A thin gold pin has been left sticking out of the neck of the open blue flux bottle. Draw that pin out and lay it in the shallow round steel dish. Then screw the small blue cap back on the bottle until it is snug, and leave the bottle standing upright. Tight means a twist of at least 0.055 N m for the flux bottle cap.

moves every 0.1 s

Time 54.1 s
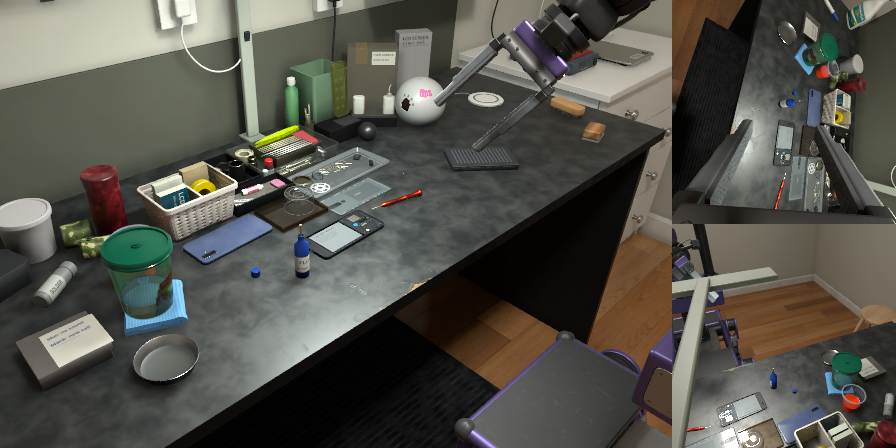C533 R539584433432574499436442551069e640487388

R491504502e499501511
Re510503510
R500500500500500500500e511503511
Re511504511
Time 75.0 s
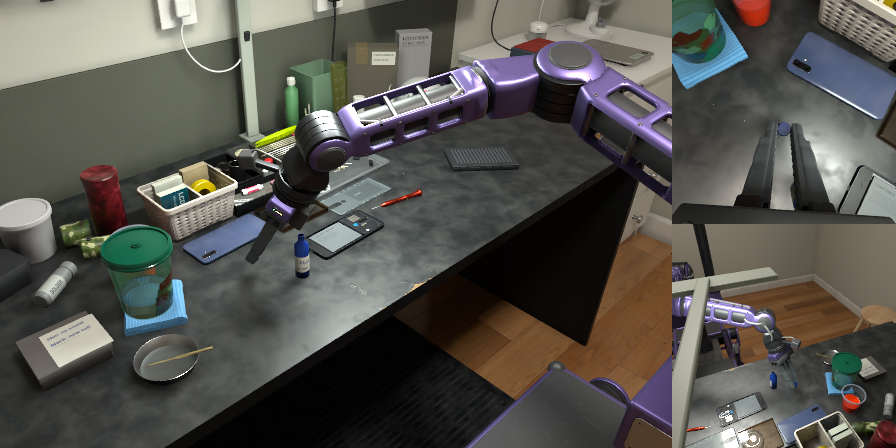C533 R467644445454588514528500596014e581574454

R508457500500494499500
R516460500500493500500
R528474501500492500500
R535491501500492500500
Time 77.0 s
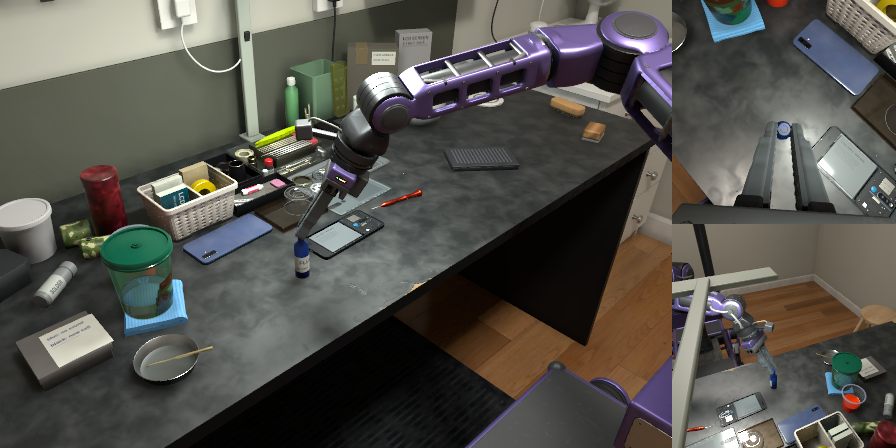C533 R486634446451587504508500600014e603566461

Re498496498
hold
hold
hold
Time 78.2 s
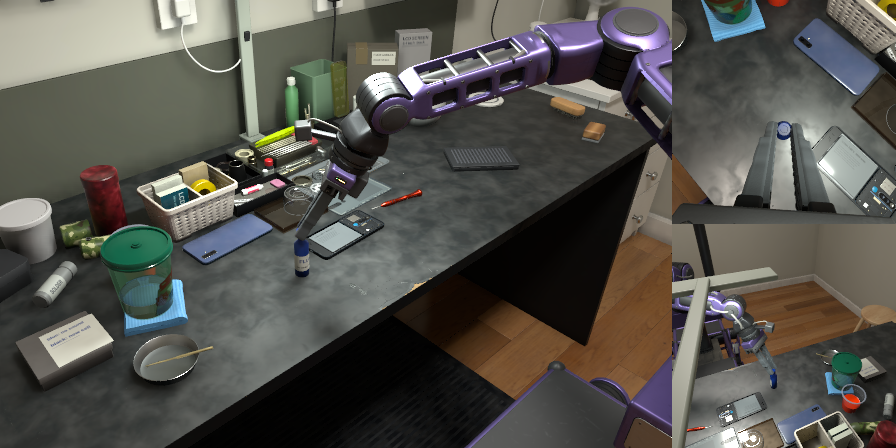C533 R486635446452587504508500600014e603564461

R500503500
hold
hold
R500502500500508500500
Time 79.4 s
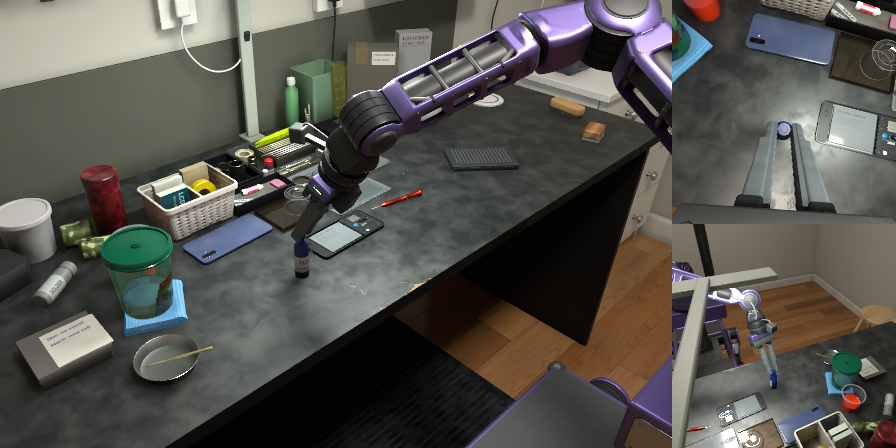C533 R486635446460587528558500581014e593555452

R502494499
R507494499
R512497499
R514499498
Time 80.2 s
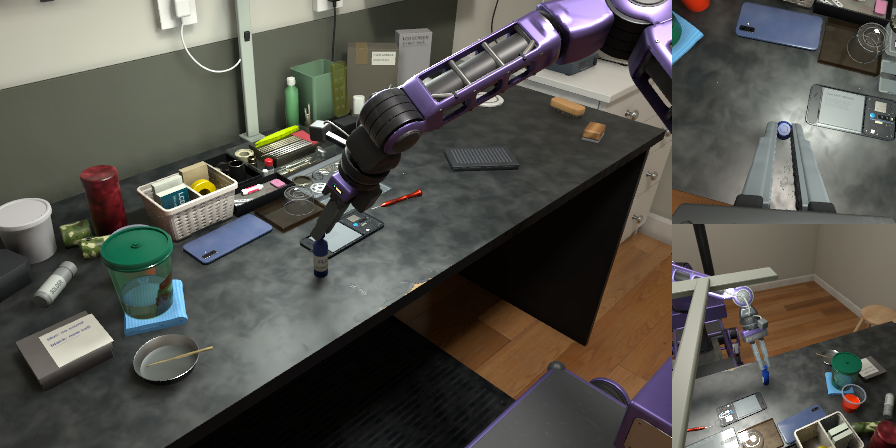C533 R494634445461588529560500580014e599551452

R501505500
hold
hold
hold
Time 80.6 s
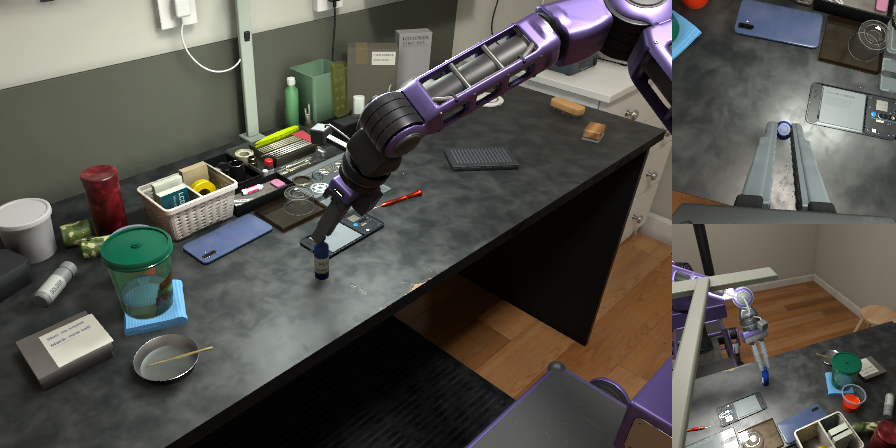C533 R495635445462588529560500580014e598551452

R499500500500500500514
hold
hold
hold
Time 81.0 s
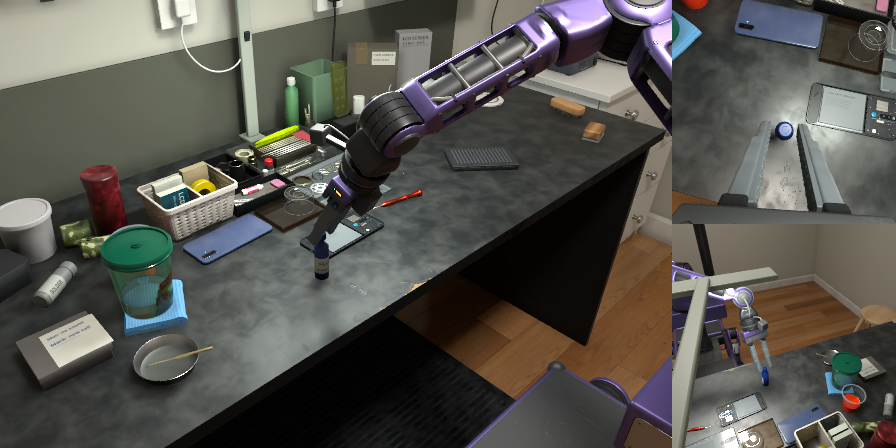C533 R494635445462588529560500580028e598551452

R500500500499499499500
R500500500498495494500
R501501500497489488500
R500502499495484483500e487518505
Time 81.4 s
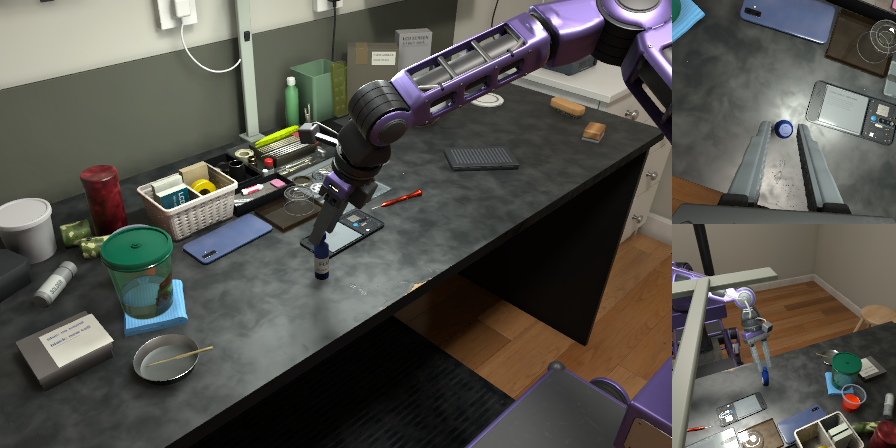C533 R494636445470593522550495587028e597553453

R500503500493481481500
R500503500491479480500
R501501500490479481500
R501501500491483486500
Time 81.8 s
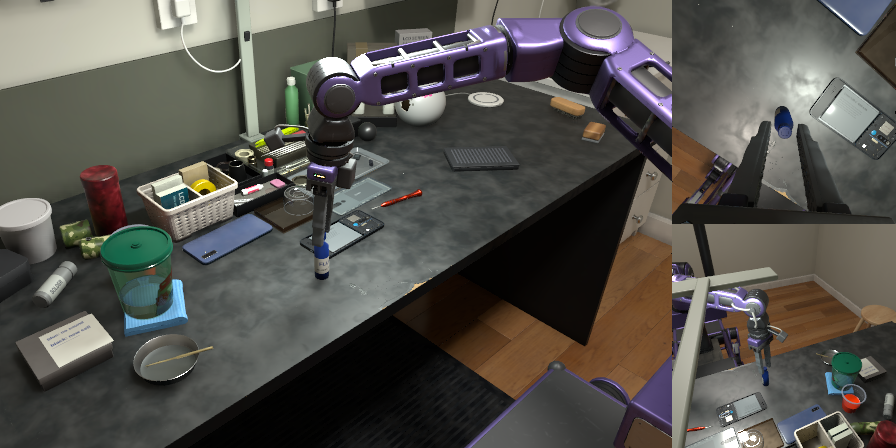C533 R494636445494600504520498598028e587563453

R501501500494488491500
R501500500497494496500
hold
hold
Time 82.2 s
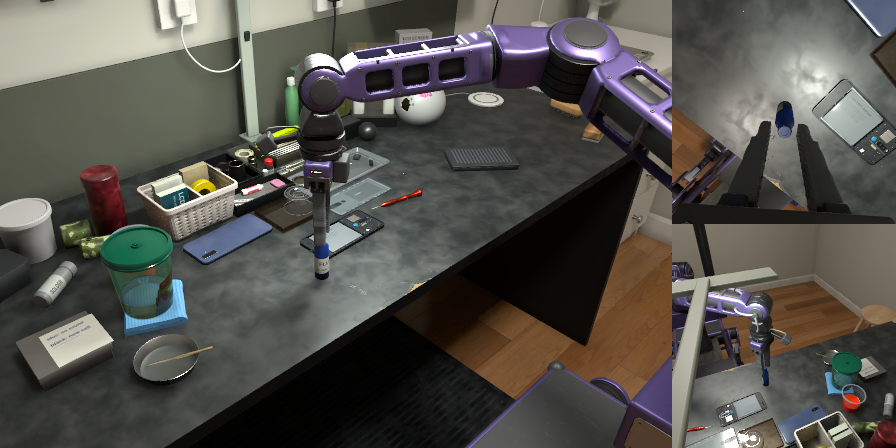C533 R495636445500600499512501599028e583566452

hold
R499500500501500500494
R499501500501500500472
hold
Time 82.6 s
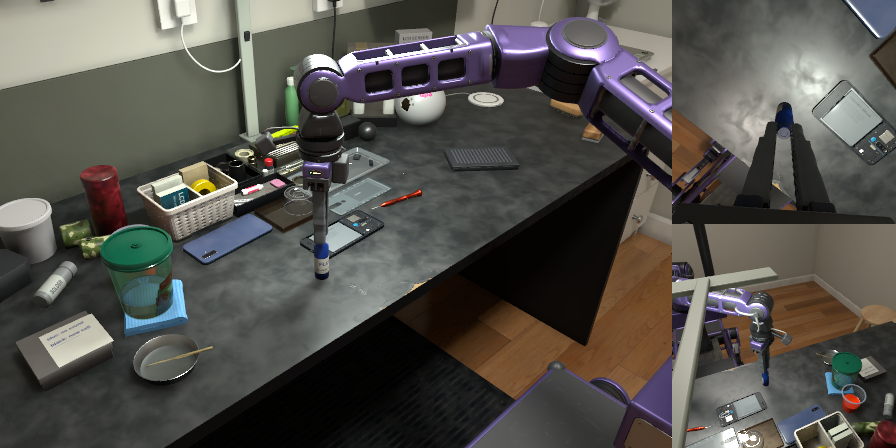C533 R495636445500600500512500599014e582566452

hold
hold
R500501501500502500500
R500503501500512500500
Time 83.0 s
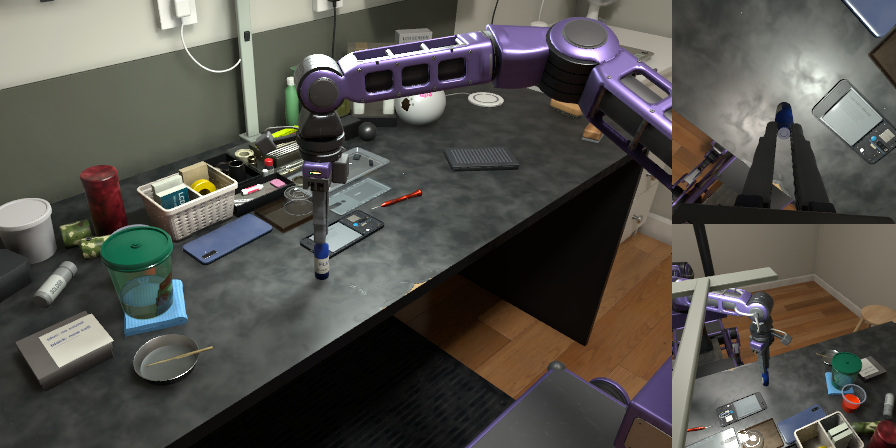C533 R495636445500600500516500599014e582566452

R500504500500525500500
R500506500500541499500
R500507500500553499500
R500507500500557500500e500500500
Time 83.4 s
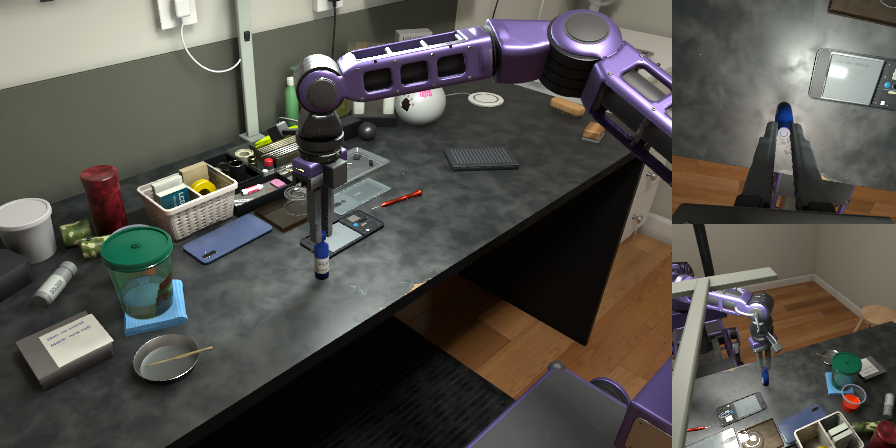C533 R495636445500600500573500569014e582563451

R500507500500559500500e501504502
R500507500499559500500e499503501
R500507500500558499500e499503500
R500507500500559499500e499504501
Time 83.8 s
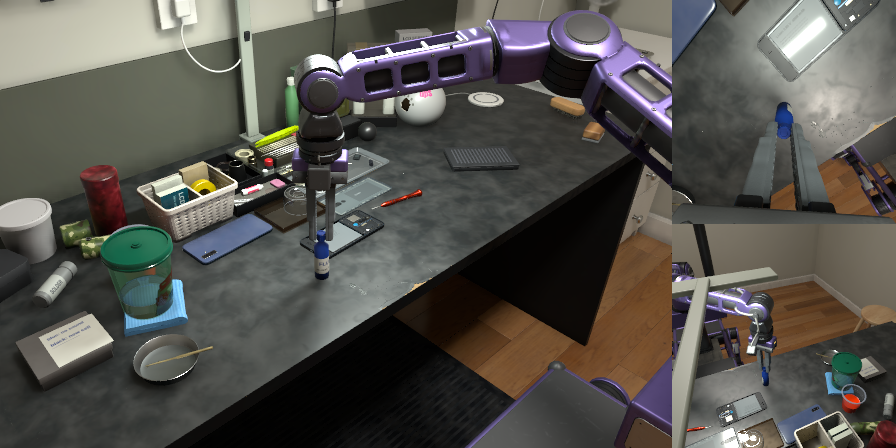C533 R495637445500600500599500487014e582564451

R500507500500559500500e500503501
R500507500499559500500e500503501
R500507500499559500500e499503501
R500507500500559499500e499503501
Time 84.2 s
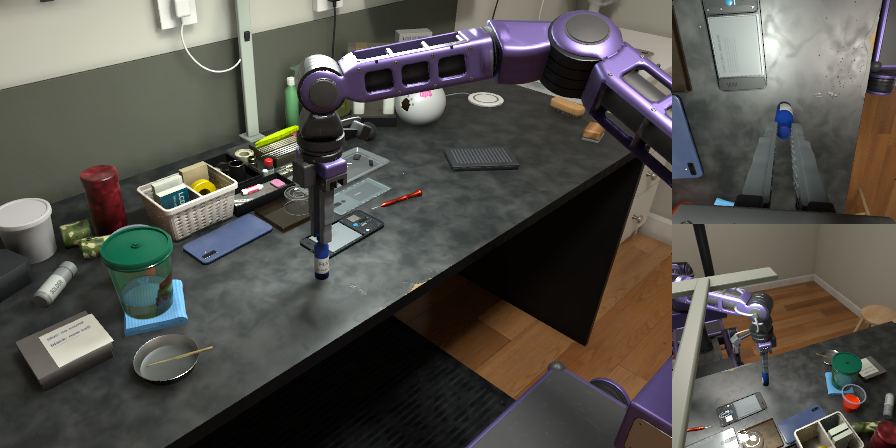C533 R495637445499600500552501415014e582564451

R500508500500559499500e499504501
R500508500499558500500e500503501
R500508500499558500500e500503501
R500508500500559500500e499503501
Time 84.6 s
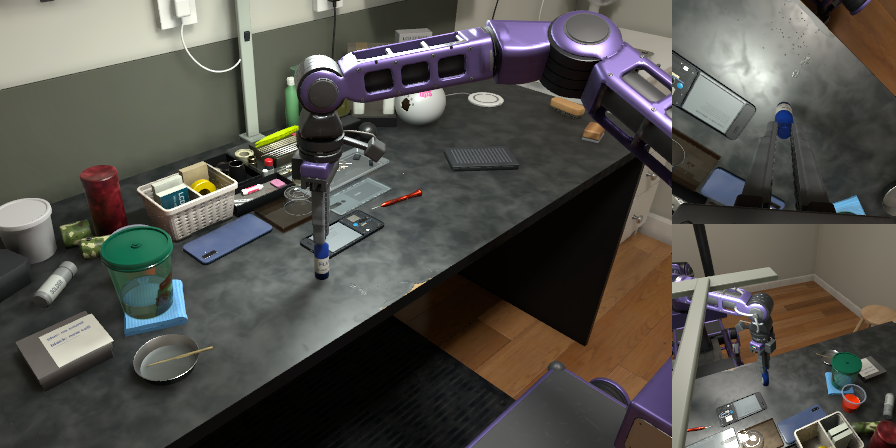C533 R495637445500600500478500402014e582564451

R500508500500560499500e499504501
R500508500499560500500e500504502
R500508500499559500500e500504502
R500508500500559500500e500503501
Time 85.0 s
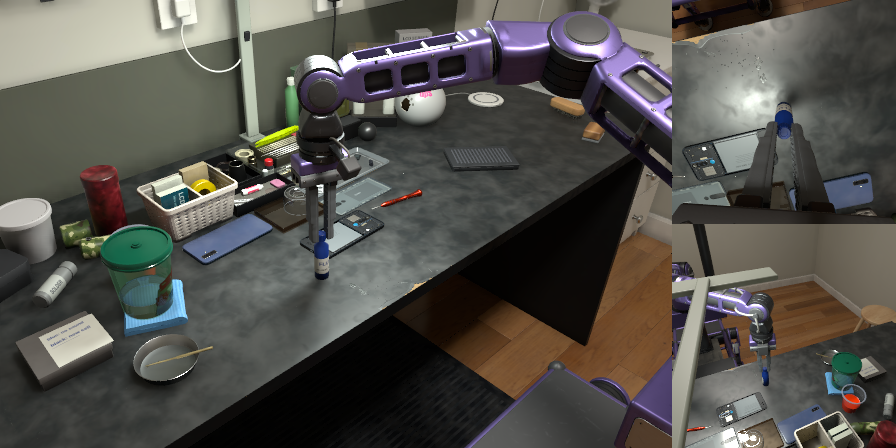C533 R495637445500600500406500466014e582564451

R500508500500559500500e499503501
R500508500499559500500e500502501
R500508500499559500500e499503501
R500508500500559499500e499504501
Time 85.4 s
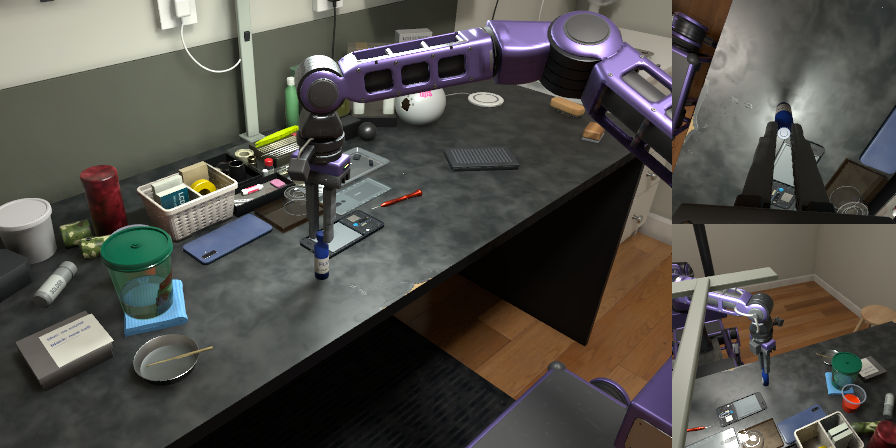C533 R495637445500600500414500551014e582564451

R500508500500557499500e499503501
R500508500500546500500e500502501
R500508500500533500500e500503501
R500508500500518500500
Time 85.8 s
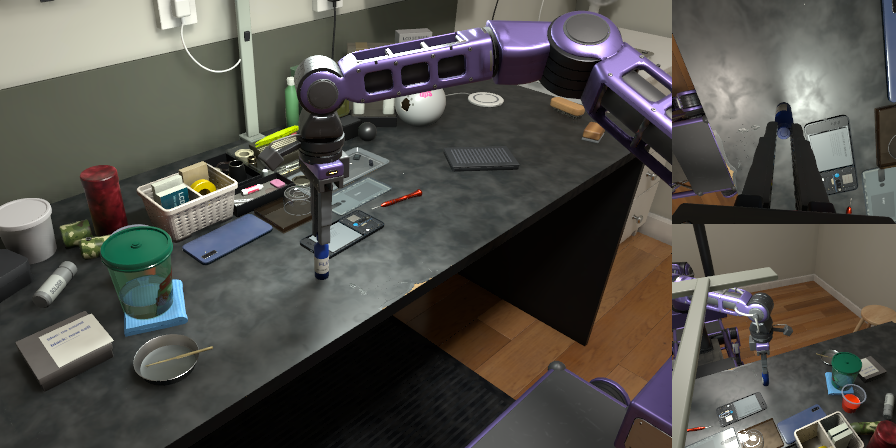C533 R495637445500600500459500591014e582564451

R500508500500507500500
hold
hold
R500504500
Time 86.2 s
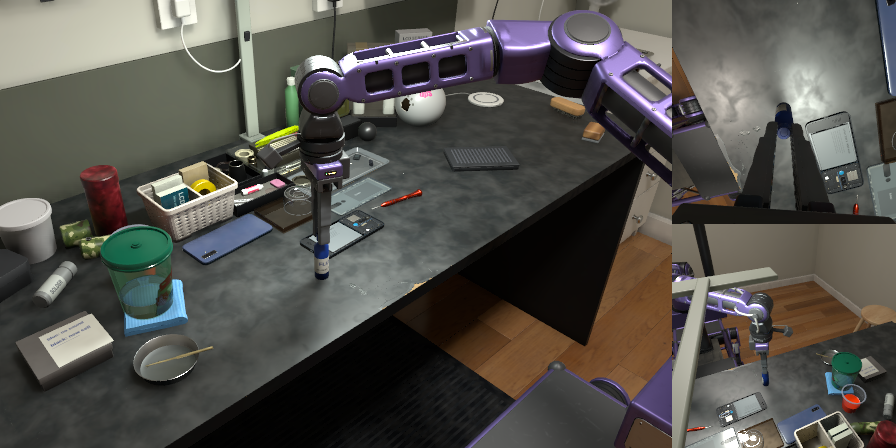C533 R495637445499600500462500592014e582564451

R500501500500500499514
R500500500
hold
hold
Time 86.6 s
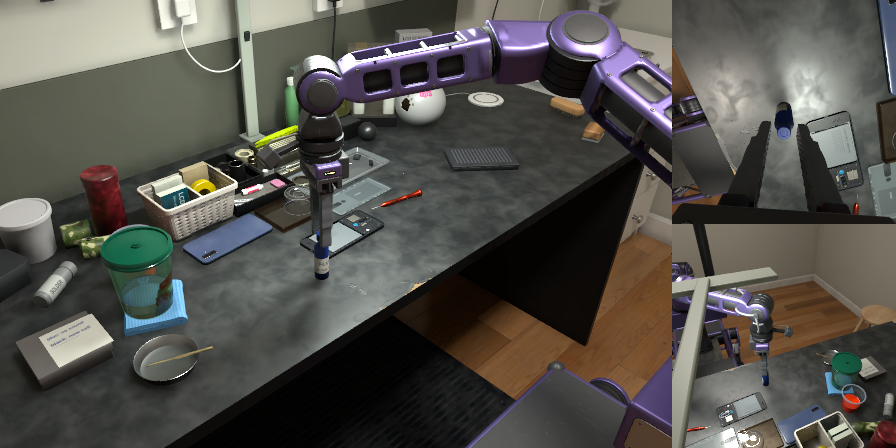C533 R495637445500600500462500592028e582564451

R500500500500498500500
R500500500500488500500
R500500500500475500500
R500500500500461500500
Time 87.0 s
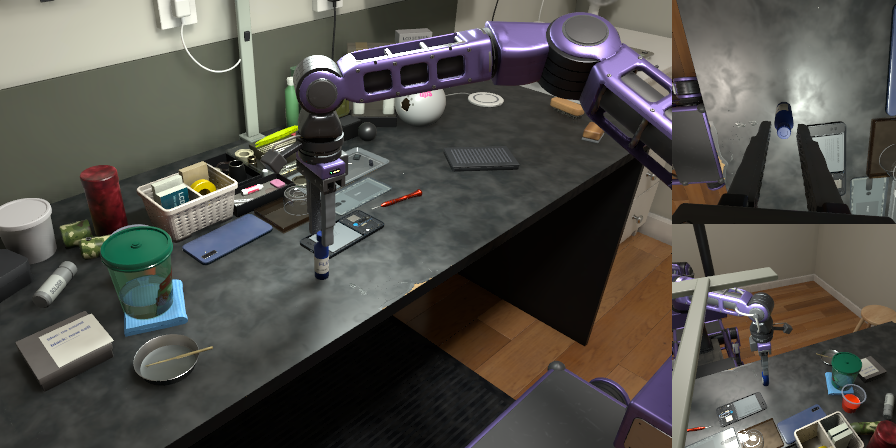C533 R495637445500600500439500579028e582564451

R500501500500450500500
R500501500500445500500e501513506
R500500500500445500500
R500500500500445500500
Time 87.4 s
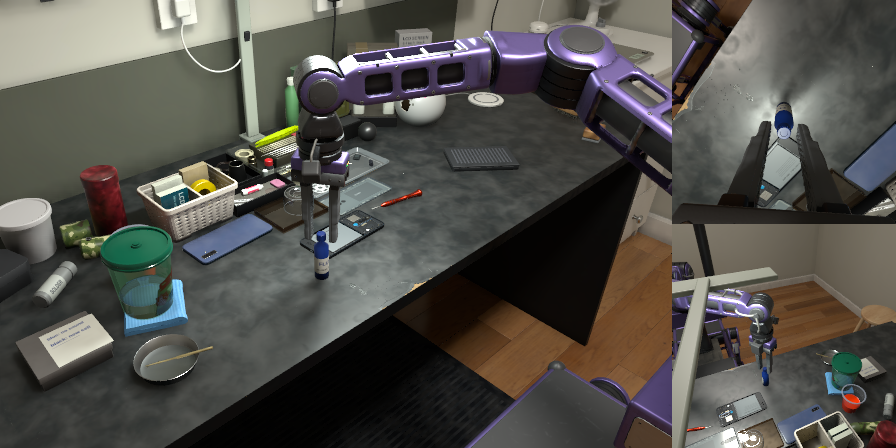C533 R495637445500600500400500509028e582569453

R500500500500444500500e500503501
R500501500500444500500e499498499
R500500500500444500500
R500500500500444500500
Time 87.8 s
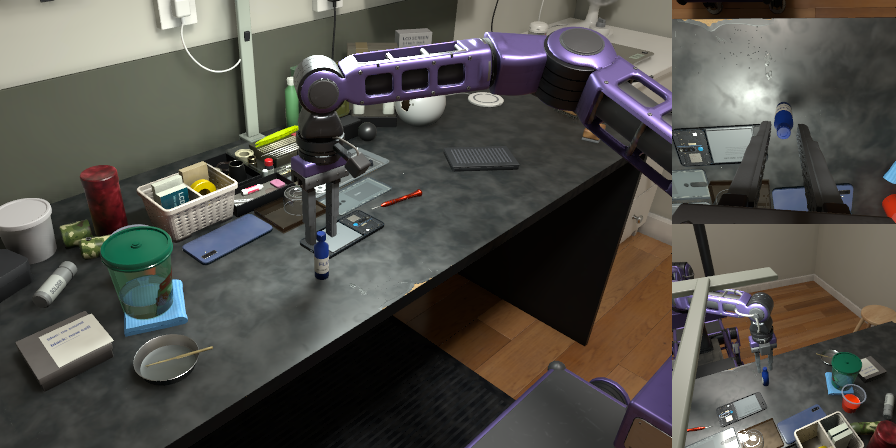C533 R495637445500600500428500431028e583569453

R500501500500444500500e500500500
R500500500500444500500
R500499500500445500500
R500501500500445500500e499498499
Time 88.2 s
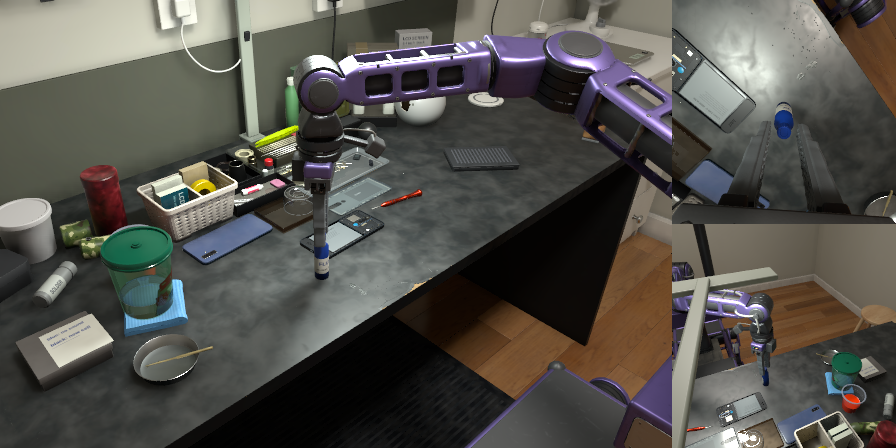C533 R495637445500600499504499400028e583571454

R500500500501444500500
R500499500501444500500
R500501500500447500500e500498499
R500500500500456500500
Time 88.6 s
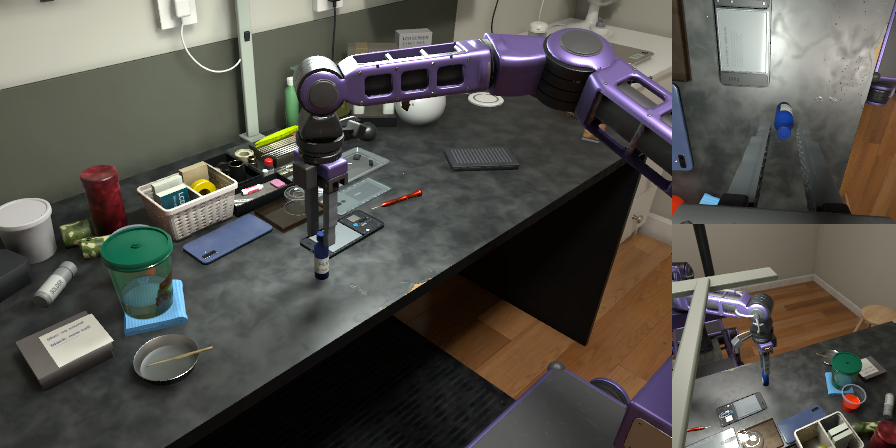C533 R495637445500600500575500434028e582570453

R500499500500468500500
R500501500500483500500
R500500500500495500500
R500500500
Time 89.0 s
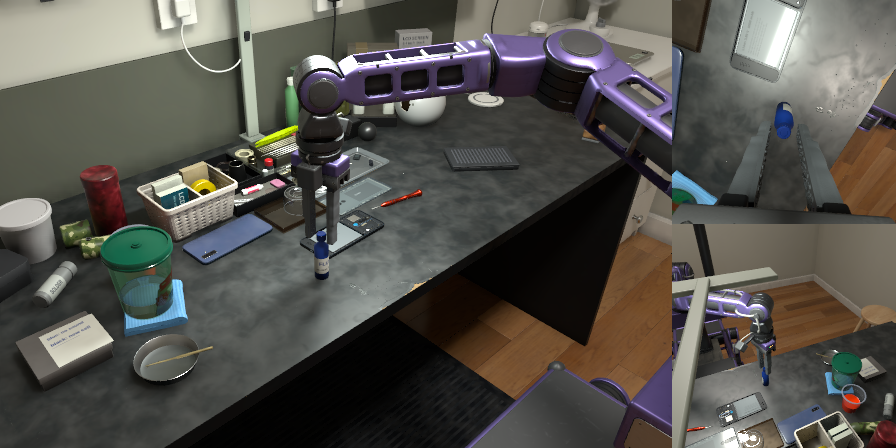C533 R495637445500600500588500452028e582570454

hold
R500500500500500500494
hold
R500501500500500500478
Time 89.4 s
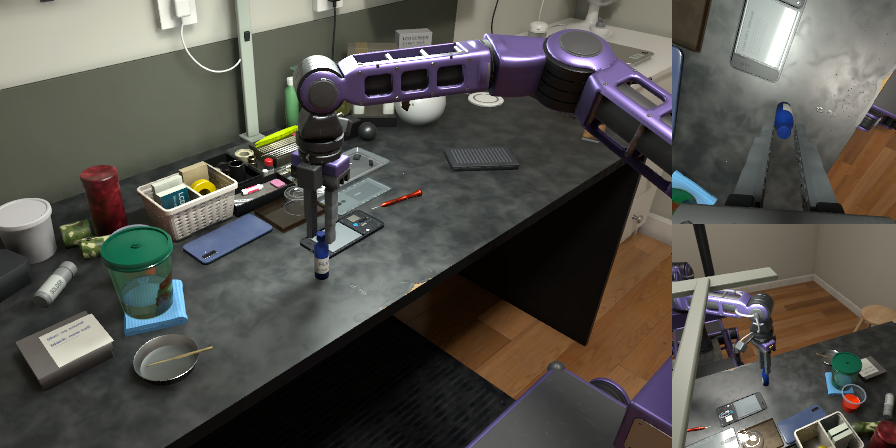C533 R495637445500600500588500452016e582570454

hold
hold
hold
R500501500500502500500
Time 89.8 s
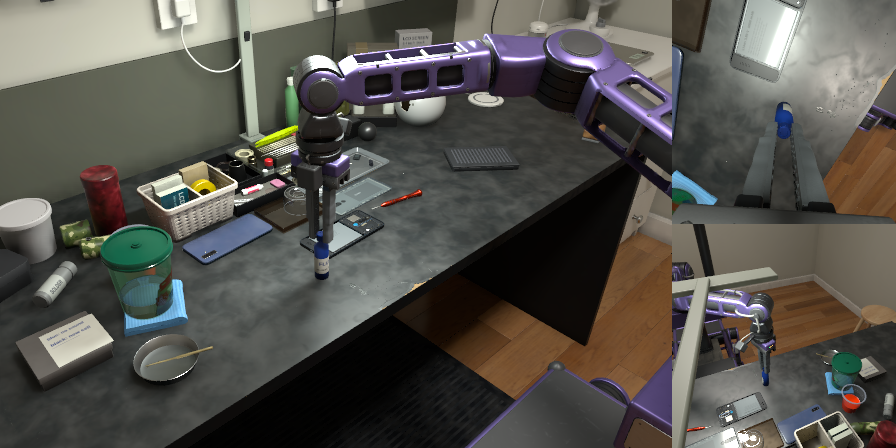C533 R495637445500600500588500452014e582570454

R500502500500511500500
R500504500500523500500
R500506500500538500500
R500507500500549500500
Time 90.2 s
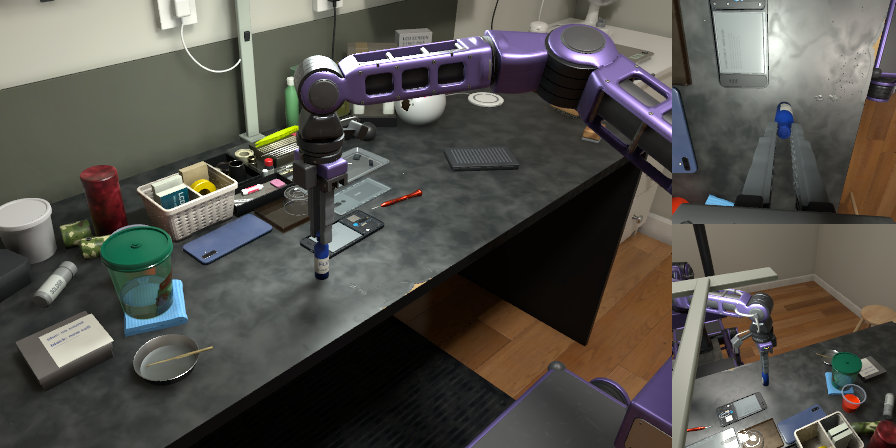C533 R495637445499600500567500425014e582568453

R500508500500553499500
R500508500499554499500
R500509500499554500500
R500510500500555500500e500500500
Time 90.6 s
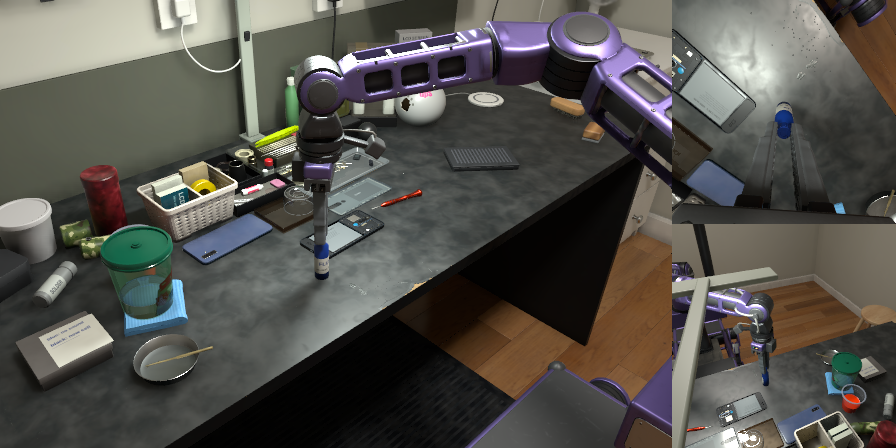C533 R494637445499600500482500402014e582564451

R500511500500554499500e499504501
R500511500499554499500e499504501
R500512500499554500500e500505502
R500513500500554500500e500505502
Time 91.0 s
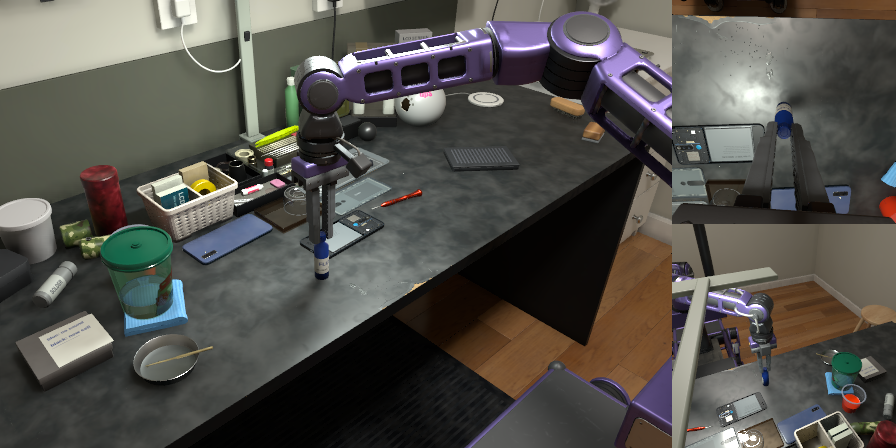C533 R495637445499600500416499445014e582564451

R500513500500555499500e499505501
R500513500499555499500e500506502
R500513500499555500500e499505502
R500513500500554500500e500505502
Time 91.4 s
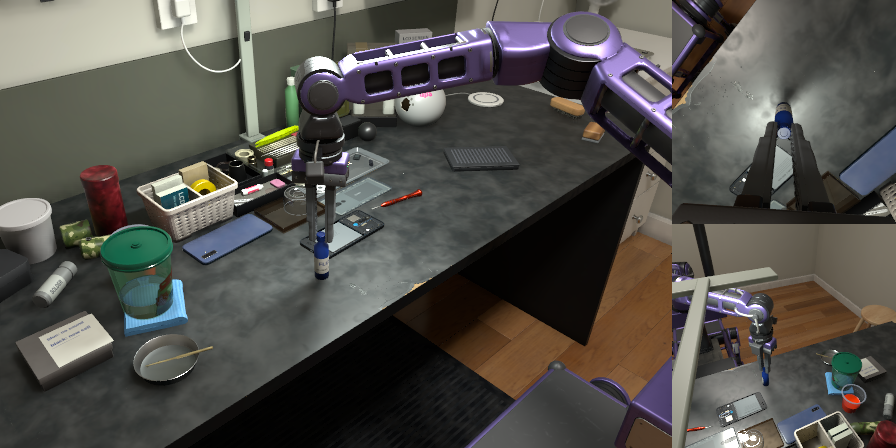C533 R495637445499600500403499524014e582564451

R500513500500555499500e499505501
R500513500499553499500e498505501
R500513500499543500500e500504502
R500513500500531500500e500505502
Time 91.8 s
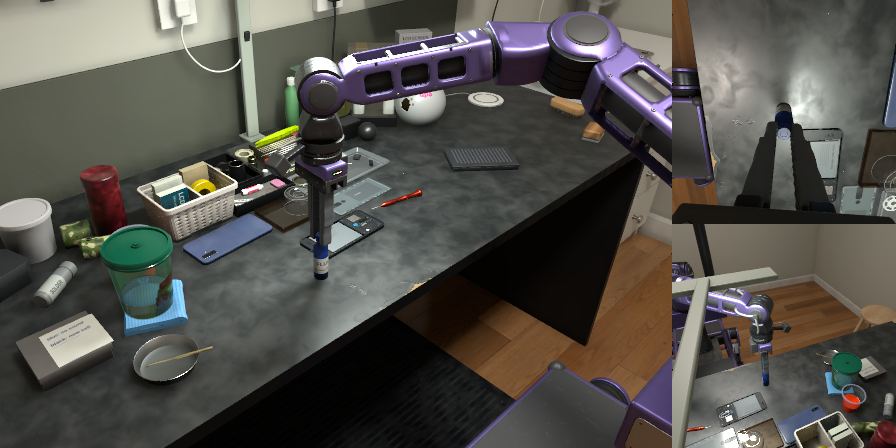C533 R494638445499600500441499581014e582564451

R501512500500517499500
hold
hold
R501506500
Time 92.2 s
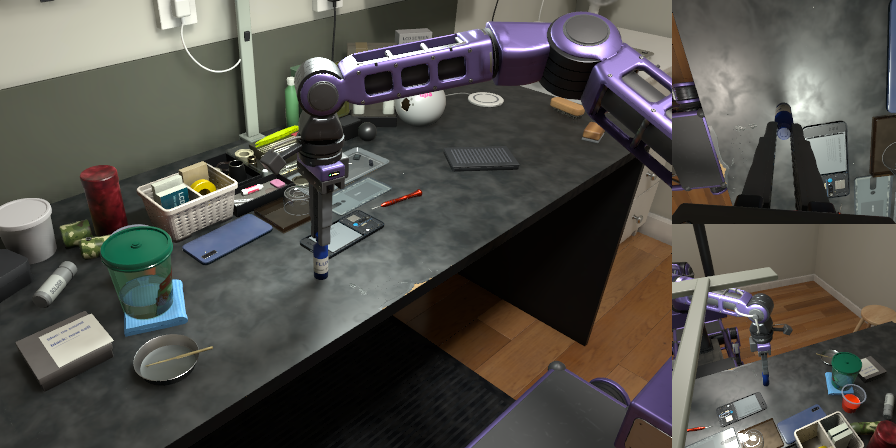C533 R494638445499600500448499586014e582564451

R501502500499501499520
R501500500
hold
hold
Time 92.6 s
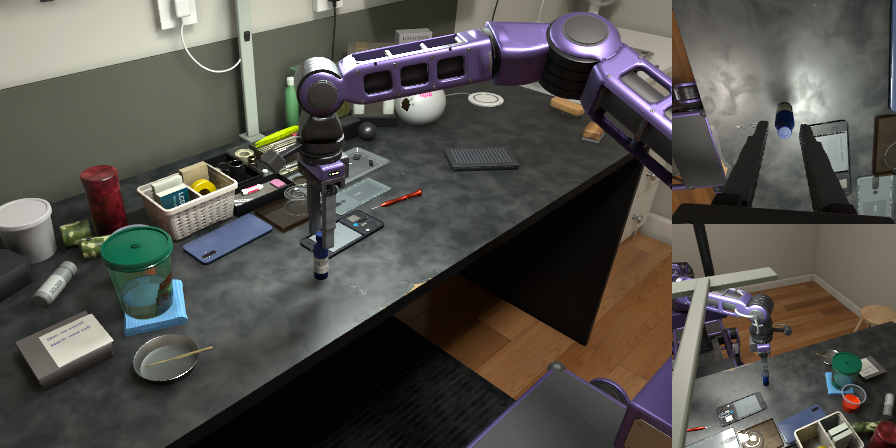C533 R495638445500600500449500586034e582564451

R500499500500500500506
R500490500
R501480499501500501507
R505474497502500503500
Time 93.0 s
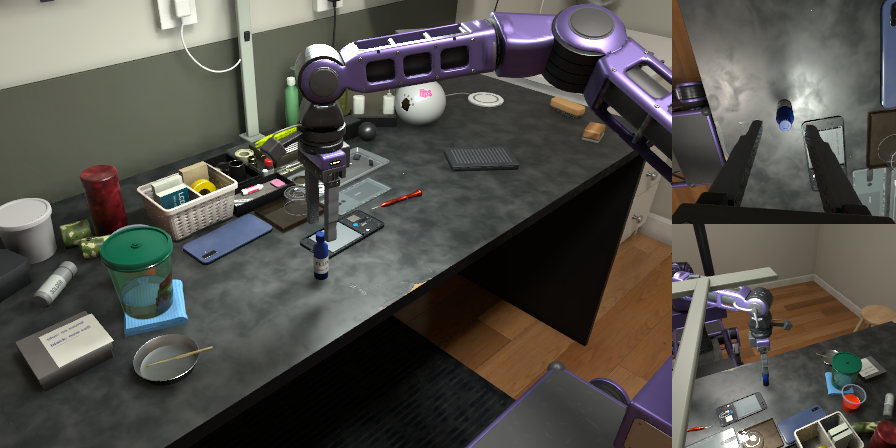C533 R495632445499600501449499586047e583562450

R512474494503500506506
R519478490506500511500
R525483487508500514505e551471505
R525486487507500514500
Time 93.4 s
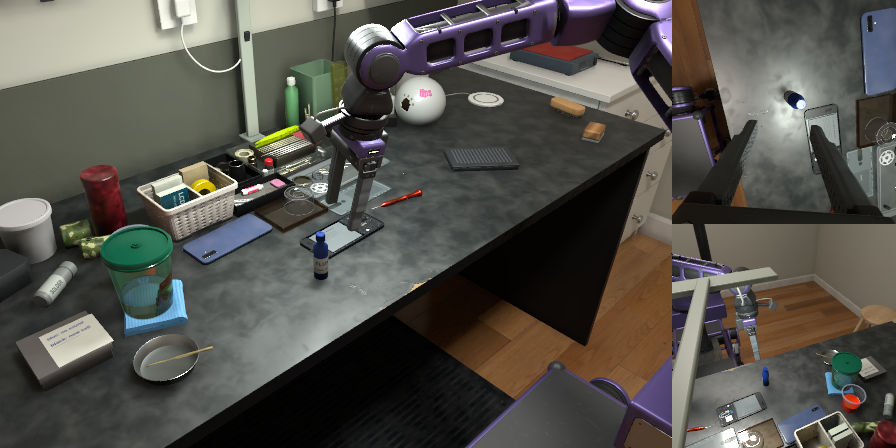C533 R503623441484598509450484585058e599550452

R521488489506500512500e541469491
R518490489505500510500e532455473
R515492491504500508500e523453463
R509496495502500505500e513467470
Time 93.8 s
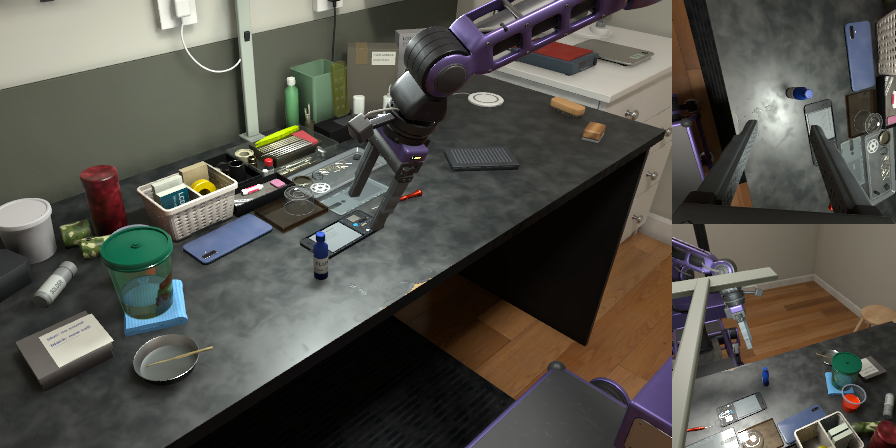C533 R512618437467593517455469583058e614532442

R504499499e505486486
Re502497497
R500500500
hold
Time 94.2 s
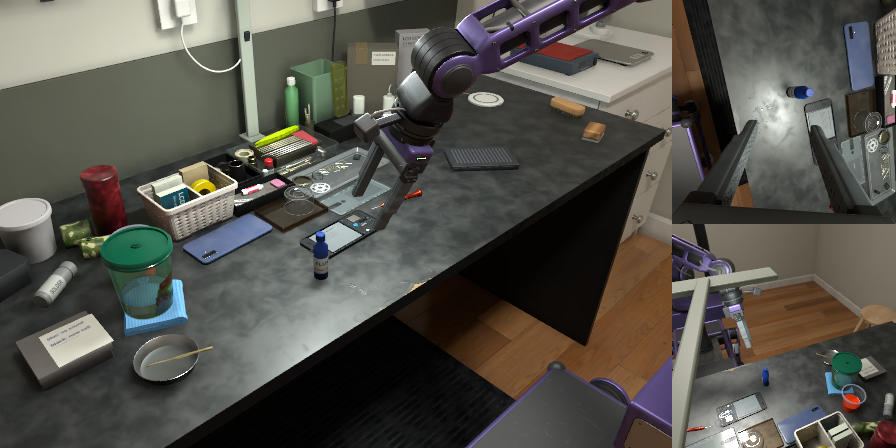C533 R512618437467593516455469584058e615529438

hold
hold
hold
hold
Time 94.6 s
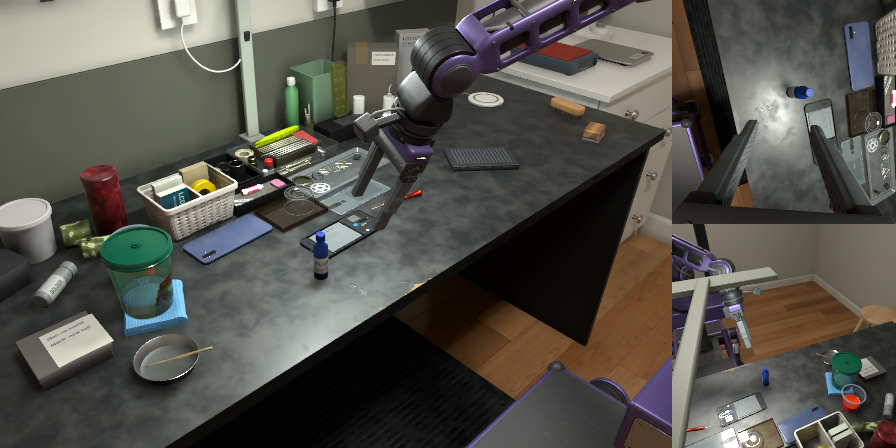C533 R512618437467593516455469584058e615529439

hold
hold
hold
hold
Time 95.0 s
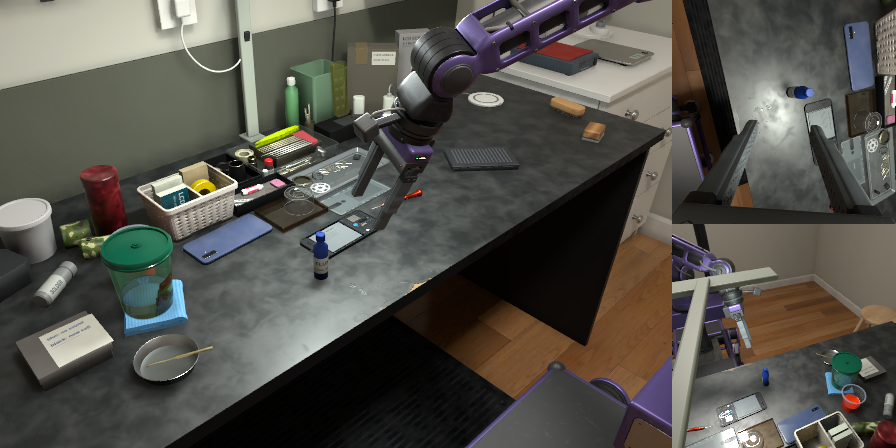C533 R512618437467593516455469584058e615529439

hold
hold
hold
hold
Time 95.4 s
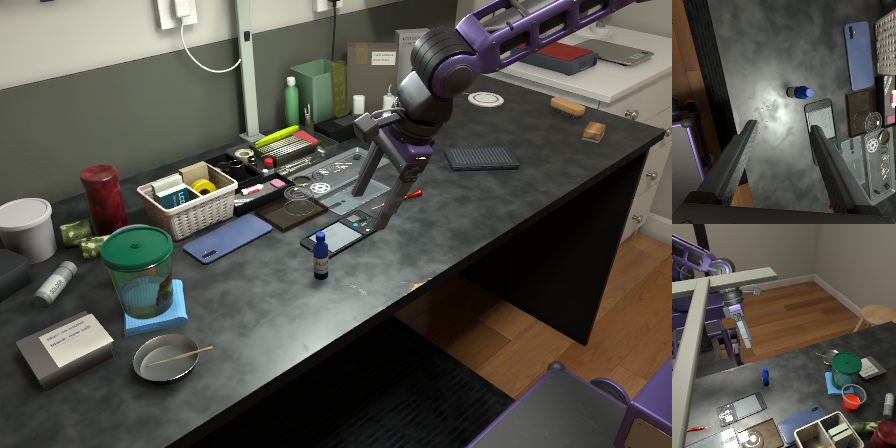C533 R512618437467593516455469584058e615529439

done
